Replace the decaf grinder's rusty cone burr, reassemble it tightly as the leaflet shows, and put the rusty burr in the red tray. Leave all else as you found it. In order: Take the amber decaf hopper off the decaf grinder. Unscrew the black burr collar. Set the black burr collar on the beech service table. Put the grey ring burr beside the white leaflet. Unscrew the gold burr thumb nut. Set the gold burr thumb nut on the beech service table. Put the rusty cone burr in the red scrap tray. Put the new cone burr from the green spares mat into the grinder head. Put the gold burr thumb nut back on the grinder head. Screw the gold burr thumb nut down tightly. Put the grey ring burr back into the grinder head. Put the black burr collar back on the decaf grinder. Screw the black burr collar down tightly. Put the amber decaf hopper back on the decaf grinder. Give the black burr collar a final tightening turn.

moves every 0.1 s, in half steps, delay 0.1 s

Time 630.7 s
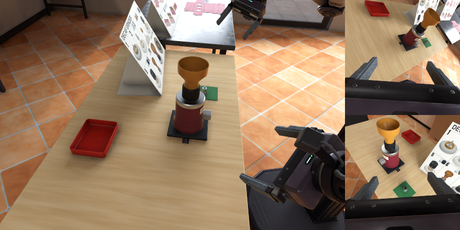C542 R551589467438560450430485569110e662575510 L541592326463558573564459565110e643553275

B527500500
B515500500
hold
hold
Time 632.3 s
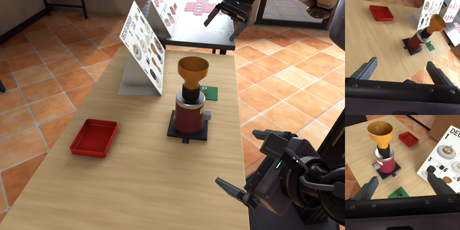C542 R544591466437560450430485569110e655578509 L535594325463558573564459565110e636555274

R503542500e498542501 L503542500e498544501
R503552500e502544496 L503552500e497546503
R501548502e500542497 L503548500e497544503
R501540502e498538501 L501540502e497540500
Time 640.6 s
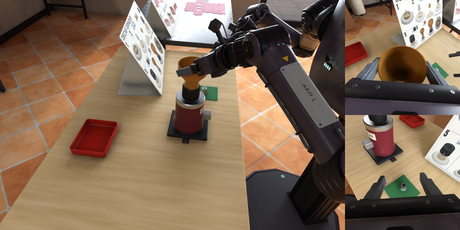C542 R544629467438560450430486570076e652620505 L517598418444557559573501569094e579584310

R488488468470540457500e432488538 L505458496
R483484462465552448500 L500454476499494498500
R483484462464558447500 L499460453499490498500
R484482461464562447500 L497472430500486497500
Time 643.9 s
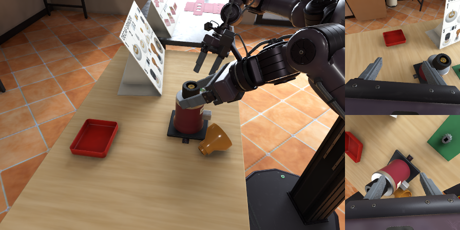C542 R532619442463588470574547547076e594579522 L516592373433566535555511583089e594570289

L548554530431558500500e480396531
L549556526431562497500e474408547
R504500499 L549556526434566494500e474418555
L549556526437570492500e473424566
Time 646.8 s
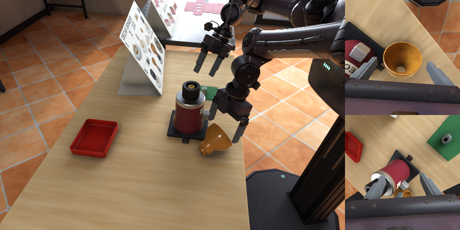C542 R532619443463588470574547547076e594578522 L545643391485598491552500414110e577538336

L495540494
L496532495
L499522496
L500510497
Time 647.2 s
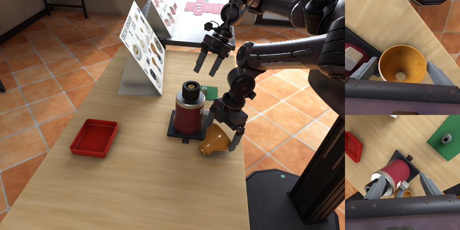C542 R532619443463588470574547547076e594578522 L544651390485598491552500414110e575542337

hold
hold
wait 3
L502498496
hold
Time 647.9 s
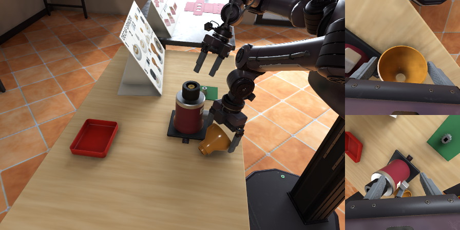C542 R532619443463588470574547547076e594578522 L544651390485598491552500414110e575542337

hold
hold
L502498499500500500477
hold
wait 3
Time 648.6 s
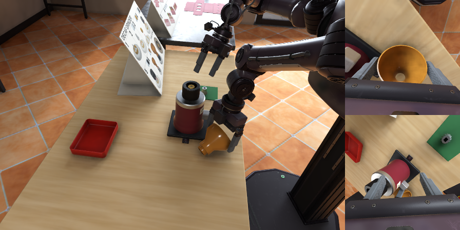C542 R532619443463588470574547547076e594578522 L543651390485598491552500414095e575542337

hold
R500496494499508496500e488492495 L503494500
R497492487495524488500e470474487 L504482499
R494488481493534483500e461460483 L503474497500500500504
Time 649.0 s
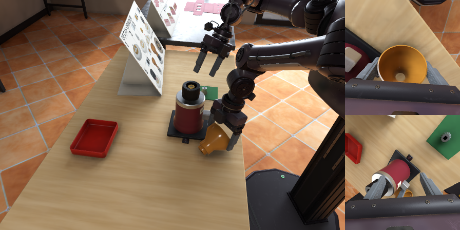C542 R532619441464589472580545540076e592576521 L544649390485598491552500414094e575541337

R493486480491536481500e463456482 L502472496
R491486478491542481500e463454476 L500466494501496502500e501492502
R489484472490554477500e454442466 L494456484504484507500e511476477
R488480468490564471500e449434454 L489450472508474512500e519472462
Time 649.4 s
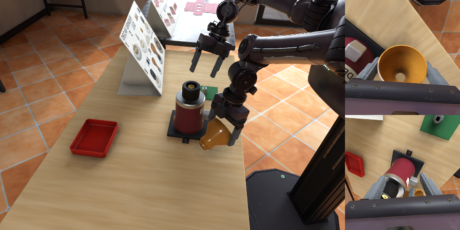C542 R529616437470592476594532507076e583565516 L543642388484598491556502417094e577537334

R485478462491576468500e447428443 L481444458514460519500
R483478456491590465500e448420429 L470442436524436527500
R480476451494600466500e453408413 L461438420532420530500
R479476449498606467500e464400401 L457436415539418532500
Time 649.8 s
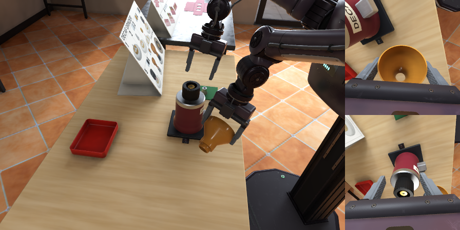C542 R525612428483598486583507445076e572546501 L536629375468595497584526452094e585533315

R480478451502608469500e477400389 L459436414542418532500
R480480453506608473500e486408379 L460436415546420531500
R483492462507594481500e490438392 L458436417552424529500
R487516474505566488500e483484427 L458434417556426528500
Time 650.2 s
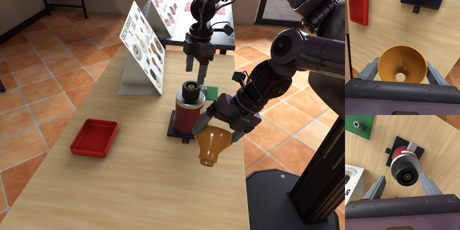C542 R520608417497600498520499402076e569527477 L526615356447585503583551521094e600537293

R495532486505538493500 L460434418561428526500
R500534497 L458434419564432524500
R501530502500502500500 L458434419568436523500
R503528503 L461432420572440522500
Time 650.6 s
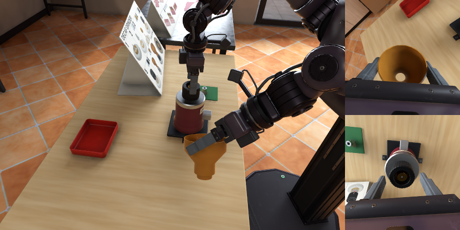C542 R519615415500600501502501400076e566530472 L517601338429570509546537580094e618547278

R504526502498500501500 L465438424568448520500
R503524500 L474452440556462515500
R501520502 L483468462536476511500
R501510504 L492484485515488505500
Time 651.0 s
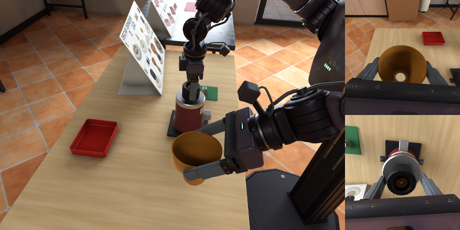C542 R519621415500600500502500400076e564533473 L511590324418556512516502599094e629556272

L498494501504498502500
L502498506
hold
hold
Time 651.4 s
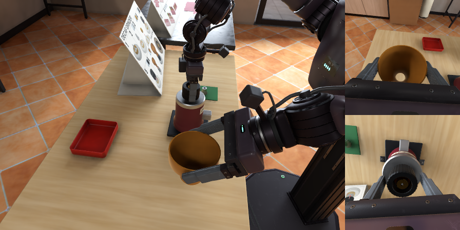C542 R519621415500600500502500400076e564533473 L510590324418556513515500599094e629556272

hold
R503498503 L502498506
Le493490504
L502498506
R503498503
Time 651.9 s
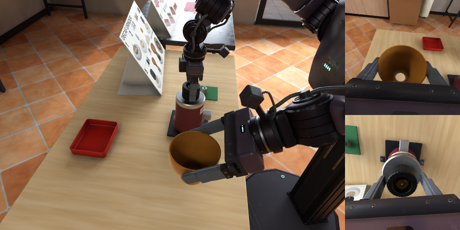C542 R519621415500600500503500400076e564533473 L510590324418556513515500599094e629555272

hold
R503498503500500500460
R503498503500500500460
R503500503500500500460
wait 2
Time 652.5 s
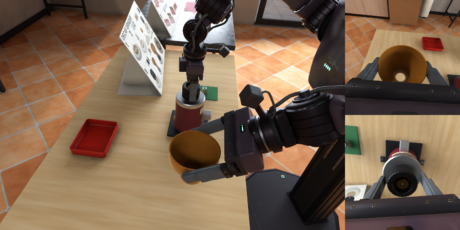C542 R520621415500600500503500400069e564533473 L510590324418556513515500599094e629555272

R501498502500500500460
R501498502500498500490
R501498502500460500490
R501498502500412500490e508482485
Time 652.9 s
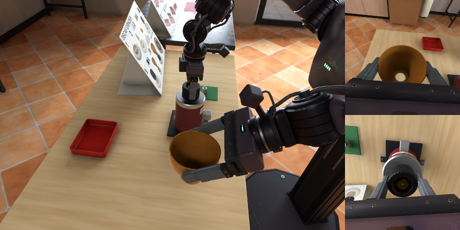C542 R520621415500600500507500400058e565533473 L510590324418556513515500599094e629555272

R501498502500388500500
R501498502500382500500
R501498502500382500500
R501498502500382500500e501494492
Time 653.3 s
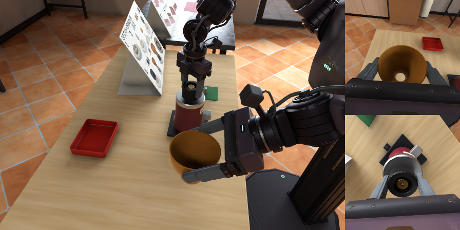C542 R519621416500600500579500438058e567528471 L510590324418556513515500599094e629555272

R503498500500382500500e498502494
R503498500500382500500e496504495
R503498500500382500500e498502494
R504498502500382500500e496502495
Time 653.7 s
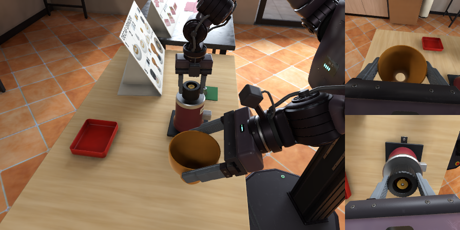C542 R519621416500600500597500523058e567528471 L510590324418556513515500599094e629555272

R504498502500382500500e496504495
R506498500500382500500
R506498500500384500500e496502493
R506498500500384500500e495508497
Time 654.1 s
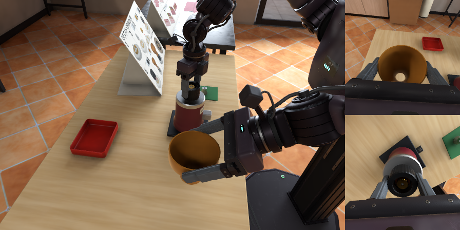C542 R519621416500600500542500591058e567527471 L510590324418556513515500599094e629555272

R505498503500382500500e496504495
R505498503500382500500e496504495
R505498503500382500500
R505498503500382500500e498502494
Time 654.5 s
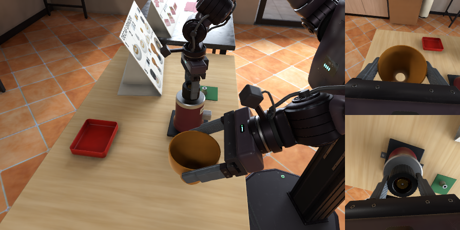C542 R519621415500600500456500590058e568527470 L510590324418556513515500599094e629555272

R505498503500384500500e493508498
R505498503500384500500e496504495
R504498505500382500500e497504497
R504498505500382500500
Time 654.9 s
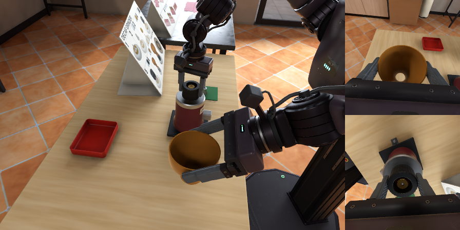C542 R519620415500600500402500521058e567528471 L510590324418556513515500599094e629555272

R504498505500384500500e499500496
R504498505500386500500
R502498506500422500500
R502498506500470500500
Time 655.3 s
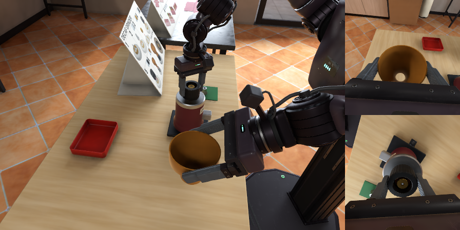C542 R519620415500600500419500441058e568526470 L510590324418556513515500599094e629555272

hold
hold
R501498504500502500510
R501498504500506500500
R501498504500516500500
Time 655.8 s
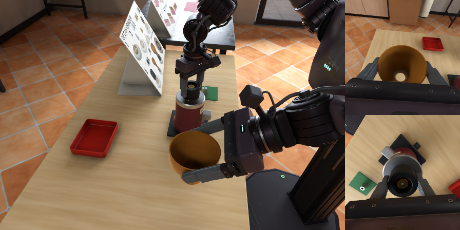C542 R519620415500600500423500436058e568526469 L510590324418556513515500599094e629555272

R501498504500532500500
R501498504500566500500
R503498503500600500500
R504500502500614500500
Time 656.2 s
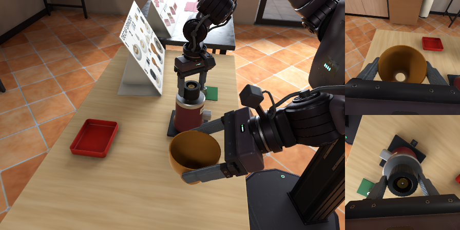C542 R519620416500600500405500469068e567529471 L510590324418556513515500599094e629555272

R503500503500616500500
R503498503500616500500
R501498502500616500500e495506497
R501500502500616500500
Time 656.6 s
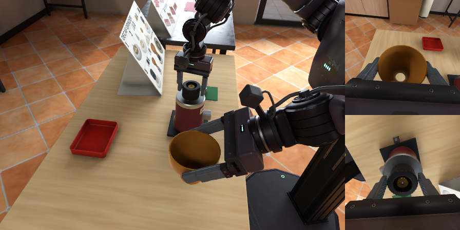C542 R519620416500600500416500554068e564533473 L510590324418556513515500599094e629555272

R504498502500614500500e499500493
R503500503500614500500e502496493
R501498502501616502500e499498493
R503500503500616500500e496502495
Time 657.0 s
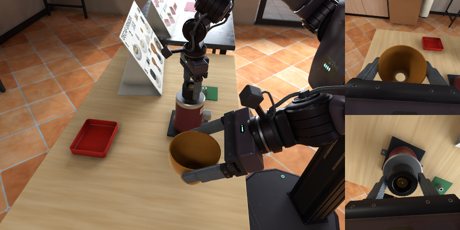C542 R519620416500600500488500599068e565533473 L510590324418556513515500599094e629555272

R503498503500616500500e497502497
R503498503500616500500e499500493
R501500502500616500500e498504494
R501500502500616500500e498502494
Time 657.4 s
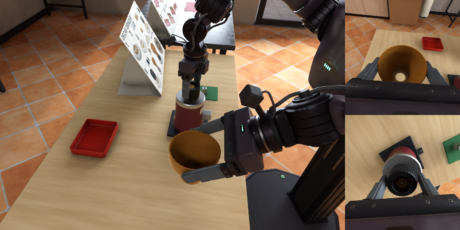C542 R519620416500600500569500572068e565533473 L510590324418556513515500599094e629555272

R501498502500616500500e496504495
R503498503500616500500e498502494
R503498503500616500500e496504495
R503498503500616500500e499498493
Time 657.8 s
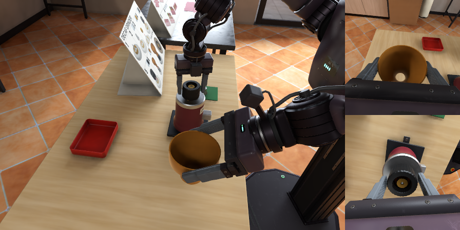C542 R519620416500600500600500492068e565533473 L510590324418556513515500599094e629555272

R503500503500616500500
R503500503500616500500e498502494
R501500502500608500500
R503498500500566500500
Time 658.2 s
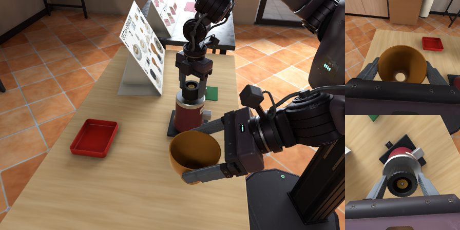C542 R519620416500600500557500418068e564534473 L510590324418556513515500599094e629555272

R503500503500522500500
hold
R503498503
hold
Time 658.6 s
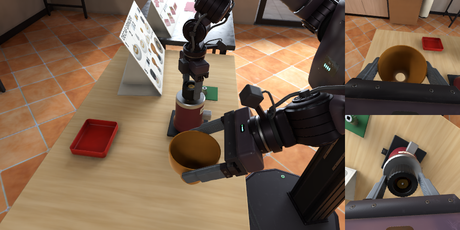C542 R519620416500600500541500409068e564534474 L510590324418556513515500599094e629555272

hold
R501498502500498500460
R501498502500496500460
R503500503500486500460e500494494
R503500503500470500500
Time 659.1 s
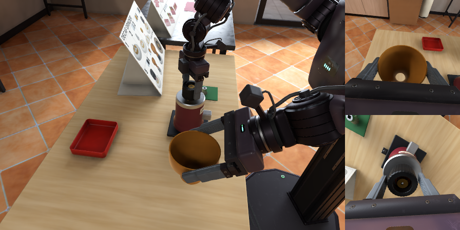C542 R519620416500600500545500411060e564534473 L510590324418556513515500599094e629555272

R504498502498436501460
R503498503498402501490e509480486
R503498503500384500490
R504498502500382500490
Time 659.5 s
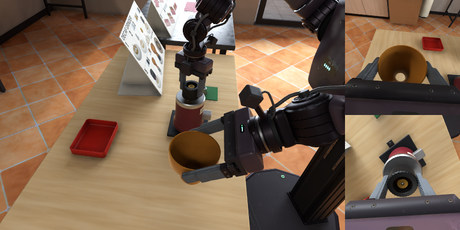C542 R519620416500600500591500458059e566529472 L510590324418556513515500599094e629555272

R504498502500382500500
R504498502500382500500e499496490
R504498502500382500500e495504494
R504498502500382500500e495504494
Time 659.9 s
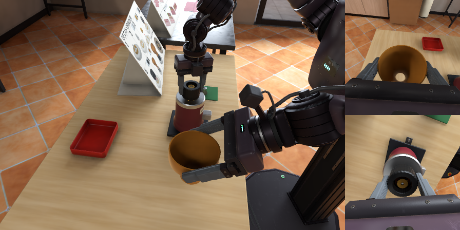C542 R519620416500600500590500544059e567527471 L510590324418556513515500599094e629555272

R504498502500382500500
R504498502500382500500e496504493
R504498502500384500500e495510497
R504498502500384500500e496504493
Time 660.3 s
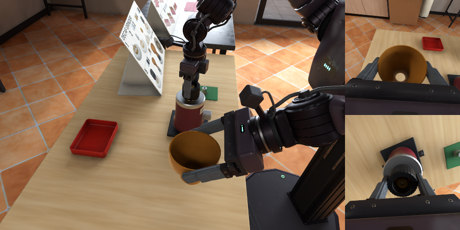C542 R519620415500600500521500598059e567528471 L510590324418556513515500599094e629555272

R505498503500382500500e496502493
R505498503500382500500
R505498503500384500500e496502493
R505498503500382500500e493510498
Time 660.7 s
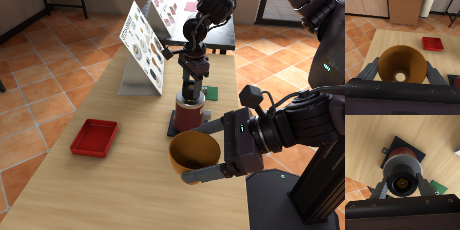C542 R519620415500600500437500577059e568527471 L510590324418556513515500599094e629555272

R505498503500382500500e496504495
R504498505500382500500e496504495
R504498505500384500500e495506497
R504498505500384500500e498502494
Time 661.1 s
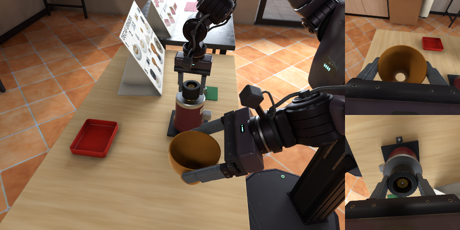C542 R519620415500600500400500499059e567527471 L510590324418556513515500599094e629555272

R504498505500382500500
R503498503500390500500
R503498503500432500500
hold
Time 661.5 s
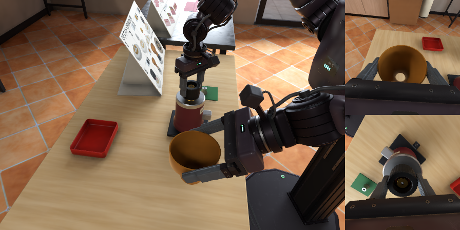C542 R519620415500600500427500432059e569525469 L510590324418556513515500599094e629555272

hold
R503498503500500500500
hold
R503498503500500500510
R503498503500502500509
R503498503500506500500
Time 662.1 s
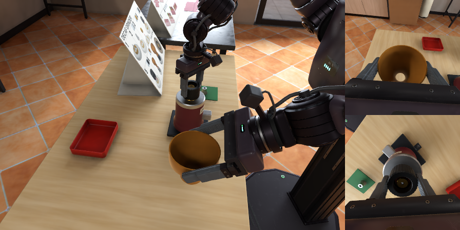C542 R519620415500600500427500431059e569525469 L510590324418556513515500599094e629555272

R503498503500514500500
R503498503500528500500
R501500502500564500500e481532514
R501500502500598500500
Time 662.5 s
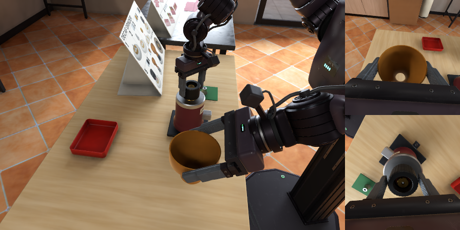C542 R520620415500600500412500453068e567528471 L510590324418556513515500599094e629555272

R501500504500614500500e485526508
R503498503500616500500
R504498502500616500500
R503500503500616500500e493514501
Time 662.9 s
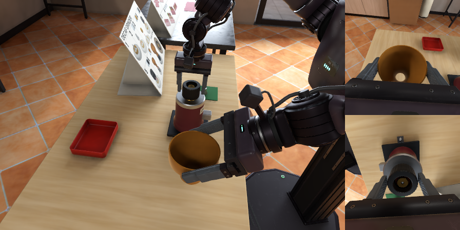C542 R520620415501600500408501538068e565533473 L510590324418556513515500599094e629555272

R501500502501616502500e499498493
R501498502501614502500e499496493
R503498503500616500500e500498494
R503500503500616500500e499502496
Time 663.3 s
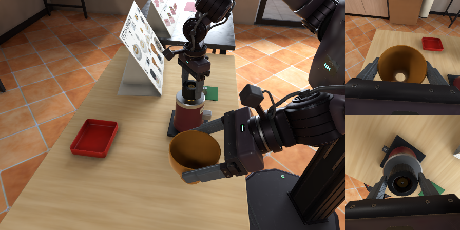C542 R519620416500600500471500596068e565532473 L510590324418556513515500599094e629555272

R501498502500616500500e498502494
R501498502500616500500e497502497
R503500503500616500500e497502497
R503500503500616500500e499500496
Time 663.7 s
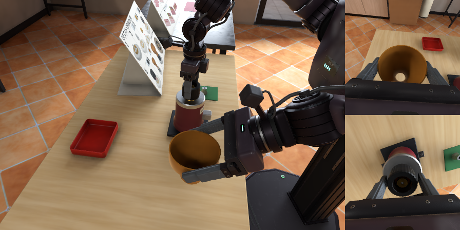C542 R519620416500600500556500583068e565533473 L510590324418556513515500599094e629555272

R503498503500616500500e498502494
R503498500500616500500e498502494
R501498502500614500500e496504495
R503498503500614500500e499498493
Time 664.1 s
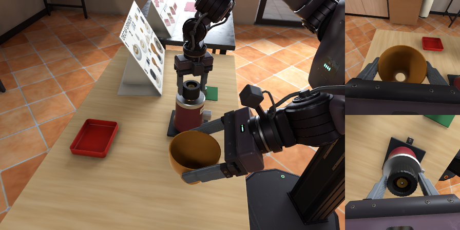C542 R519620415500600500600500510068e565533473 L510590324418556513515500599094e629555272

R503500503500616500500
R503500503500616500500e498502494
R503500503500616500500
R501498502500608500500e499498493
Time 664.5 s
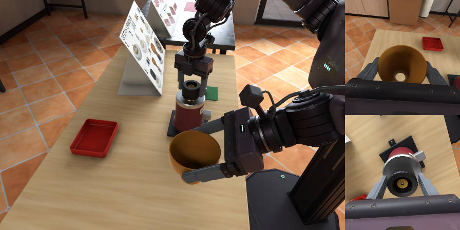C542 R520620415500600500571500429068e565533474 L510590324418556513515500599094e629555272

R501498502500568500500
hold
hold
R503500503500500500500
